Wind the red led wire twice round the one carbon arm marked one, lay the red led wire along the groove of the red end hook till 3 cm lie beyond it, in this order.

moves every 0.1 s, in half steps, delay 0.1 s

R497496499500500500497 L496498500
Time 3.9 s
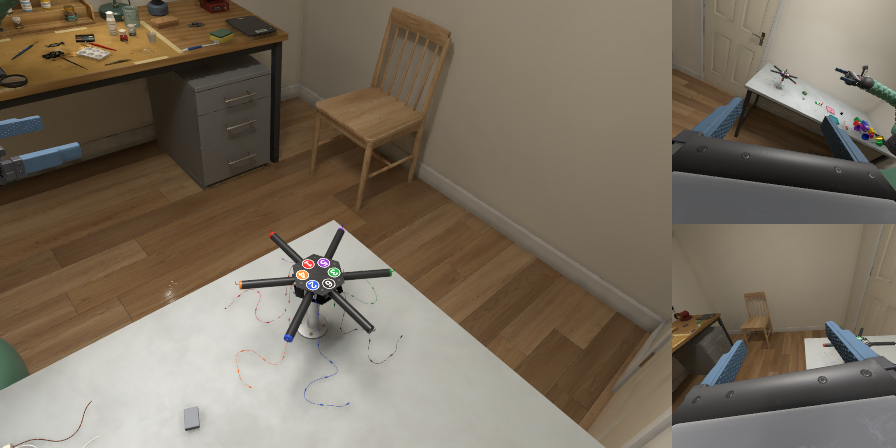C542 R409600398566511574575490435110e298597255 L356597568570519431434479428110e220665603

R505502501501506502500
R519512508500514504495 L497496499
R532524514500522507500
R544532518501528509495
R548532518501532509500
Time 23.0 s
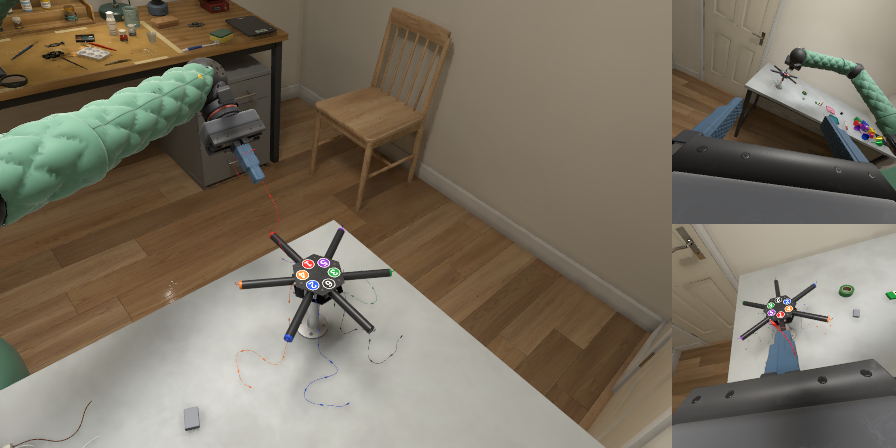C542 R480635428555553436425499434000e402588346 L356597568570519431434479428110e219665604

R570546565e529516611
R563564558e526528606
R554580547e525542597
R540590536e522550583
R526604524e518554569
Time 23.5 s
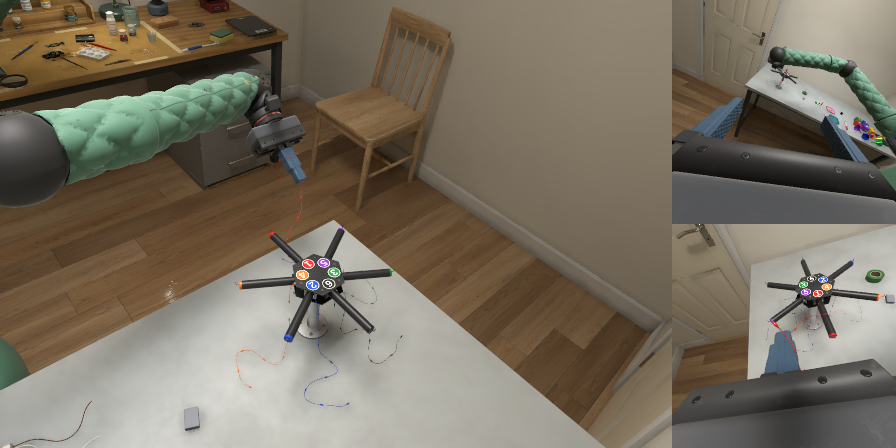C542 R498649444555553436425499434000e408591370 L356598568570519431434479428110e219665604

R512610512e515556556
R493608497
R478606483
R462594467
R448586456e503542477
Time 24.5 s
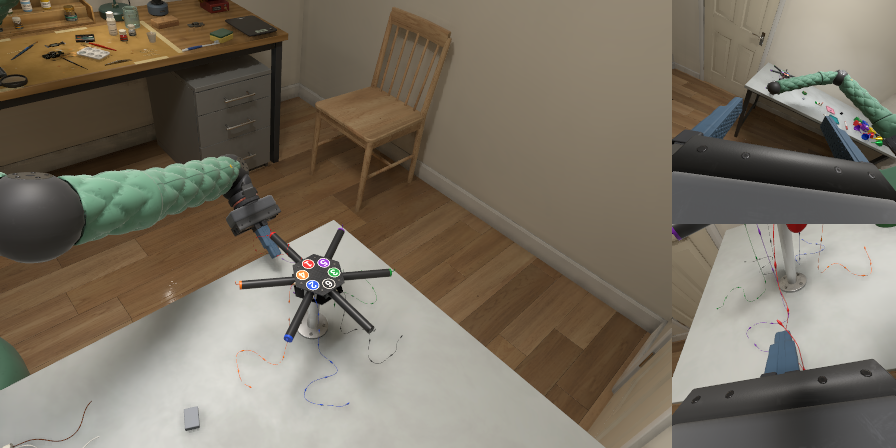C542 R484694432556553437425500434000e409609360 L356597568570519431434479428110e219665604

R422454432
R433434442
R447420455
R462406467e480480456
R478400483e487472478
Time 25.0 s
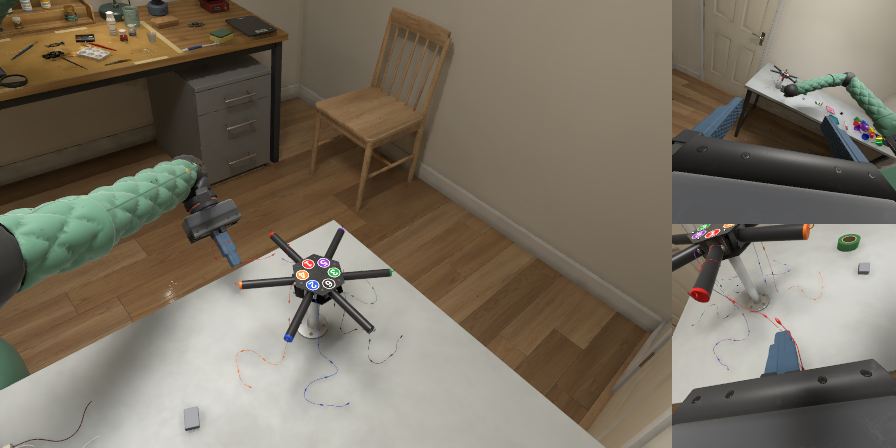C542 R466682416556553437425500433000e402607336 L356597568570519431434479428110e219665604

R495396499e493466497
R511400510 L497498502
R526410524
R538420536
R547440544
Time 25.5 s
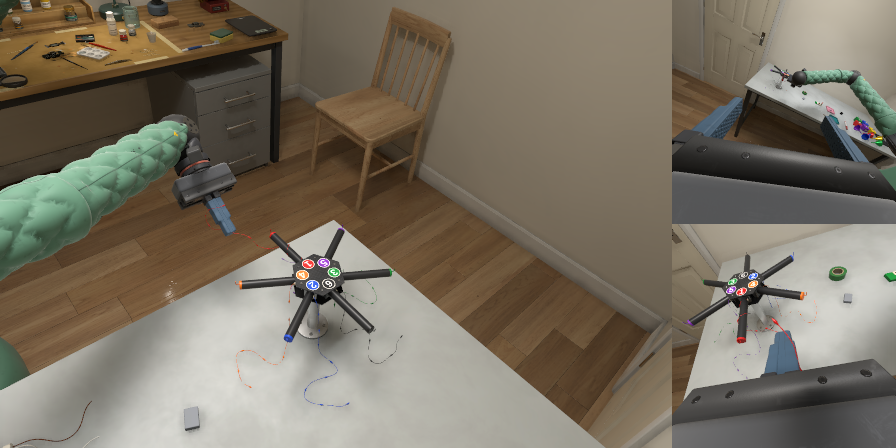C542 R466658416556553437425500434000e399599332 L356597568570519431434479428110e219665603

R554456551499500498500e524470579
R553480552498500497500
R549500555497500495500
R543520551495498496500
R537530546494498494500
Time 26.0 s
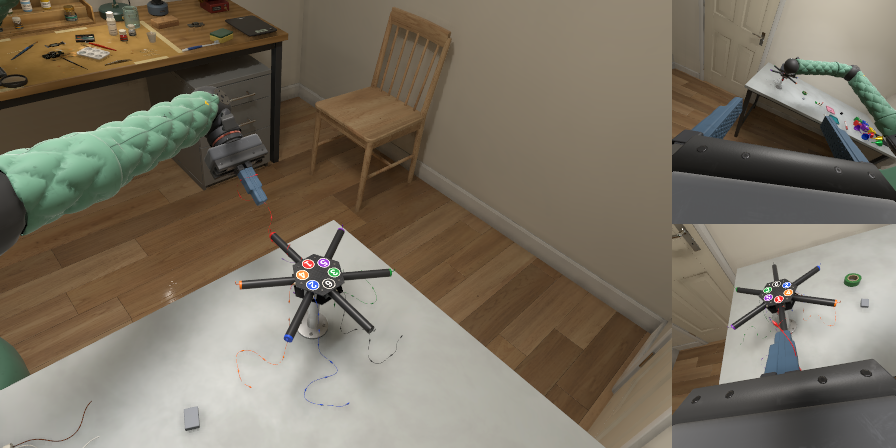C542 R480650429556552435425500434000e404594349 L356598568570519431434479428110e219665604

R529530536494498494500 L496496498
R521526527497500495500e515508563
R508514514498500497500
hold
hold
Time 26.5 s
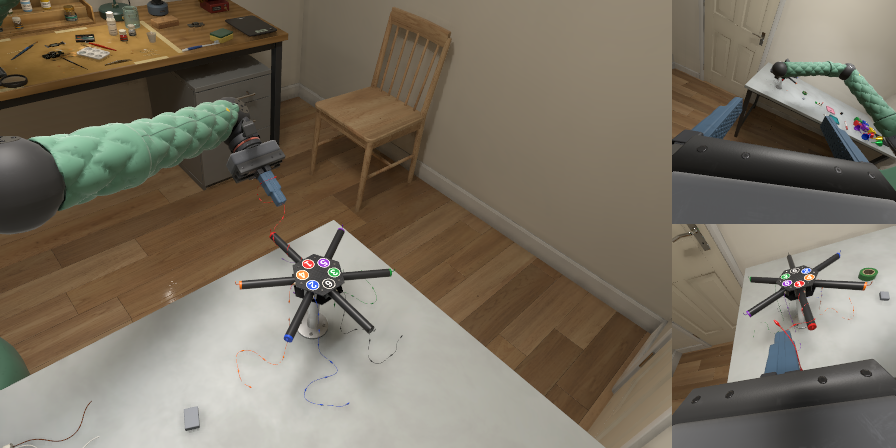C542 R488658438558547433425500434000e408595362 L356598568570519431434479428110e219665604

R497494499
R498496501
hold
R497496502
R497494502
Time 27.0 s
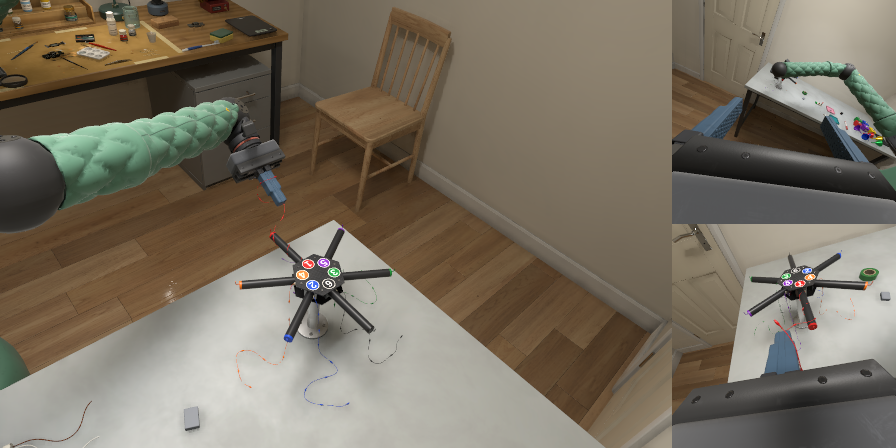C542 R488658438558547434425500434000e408595362 L356597568570519431434479428110e219665604

hold
hold
hold
R497514507496504498500
R497532514494508494500
R489544516494510494500
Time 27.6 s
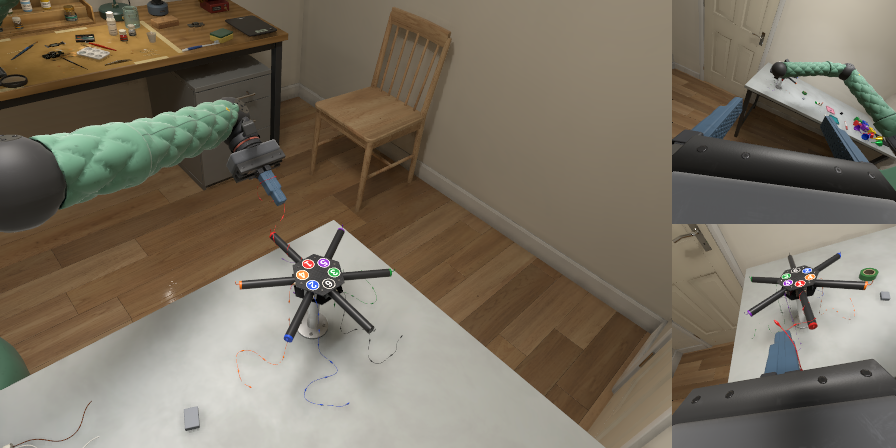C542 R488659439558546433424500435000e408595363 L356597568570519431434479428110e219665604

R481542511495510496500
R468536505495510496500 L496496500
R461526498495510496500
R459516494495510496500e506512534 L495496499
R464510494495510496500
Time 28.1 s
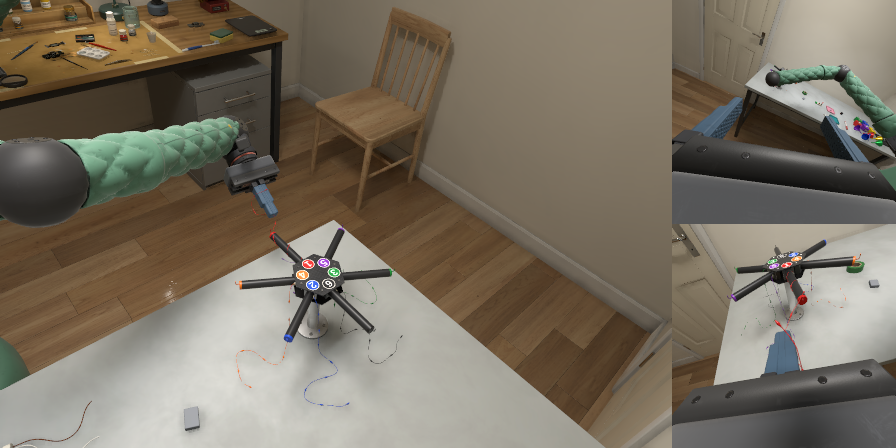C542 R483670441553540425419500442000e410601371 L356597568570519431434479428110e219665604

R474506495496512498500e504504535
R484506496495512499500e503496545
R495502499493510497500e503492552
R504502500495510496500e502494555
R518500503496512498500 L496496500
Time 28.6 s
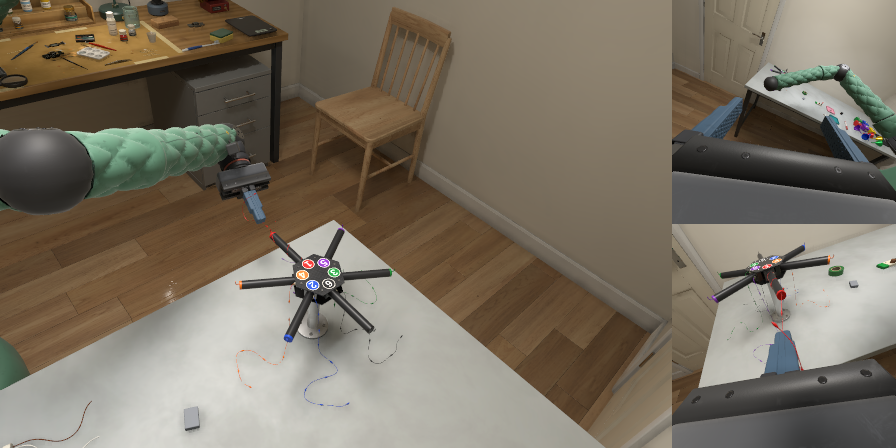C542 R477673439547535419413500450000e410599376 L356598568570519431434479428110e219665604

R533498504496512498500
R544500499495510499500
R549498492493510497500
R546496487495510496500e503522552
R537492485496510498500e503520547
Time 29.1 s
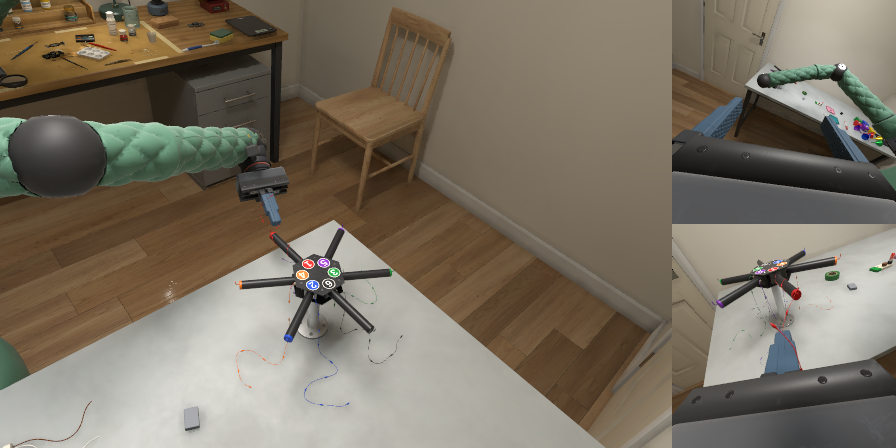C542 R487674439539530413409500459000e411601386 L356597568570519431434479428110e219665604

R519490489e502514534
R504494495
hold
hold
R497496499499500498515
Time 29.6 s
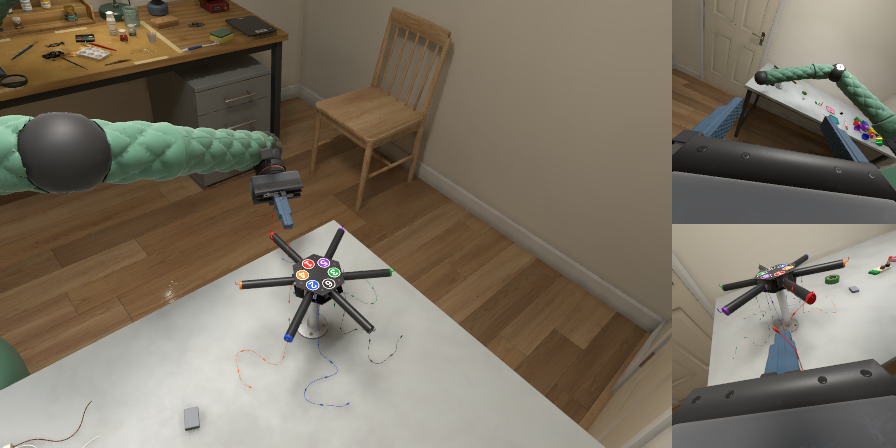C542 R492673437535528411407500463000e411601389 L356597568570519431434479428110e219665604

hold
hold
hold
R497494502
R491490520
